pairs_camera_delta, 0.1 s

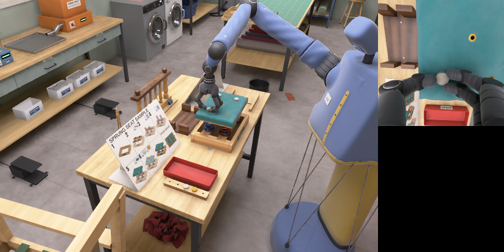R 107 -92 1725, 0 81 59, 90 25 -35, 15, tips 0 -20 158, 15 20 160, -15 16 160. Base. Camera 1992, 0 -81 -58

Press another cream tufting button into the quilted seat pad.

position x=+0 y=-1 z=+1 rotation rx=+0.0 ry=+0.1 rz=+0.0 grip=-15 thumb thumb_x=+0 thumb_y=+5 thumb_z=-2 index index_x=+0 index_y=-6 index_z=-3 middle middle_x=+0 middle_y=-5 middle_z=-3 | base forward=+0 left=+0 turn_left=+0.0
